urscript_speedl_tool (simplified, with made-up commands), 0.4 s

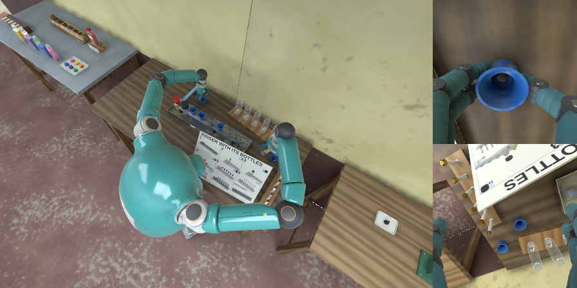R 279 907 429, 0 100 0, -54 0 84, 126, tips 0 -75 146, 12 74 147, -12 74 147. L -64 1191 1028, 1 100 0, 69 -1 72, 28, tips 0 22 145, 12 -23 146, -12 -23 146. Base. Camera 1219, 2 88 48, 100 -3 0

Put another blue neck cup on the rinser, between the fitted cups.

right: speedl(in_tool([0.000, 0.000, 0.000, 0.00, 0.00, 0.00]), a=5)
right: rq_move(0)
right: set_thumb([0.000, 0.000, 0.000])
right: set_index([0.000, 0.000, 0.000])
right: set_middle([0.000, 0.000, 0.000])
left: speedl(in_tool([-0.111, -0.061, -0.113, 0.00, 0.00, 0.00]), a=5)
left: rq_move(228)
left: set_thumb([0.000, 0.000, 0.000])
left: set_index([0.000, 0.000, 0.000])
left: set_middle([0.000, 0.000, 0.000])
set_base([0.000, 0.000, 0.000])
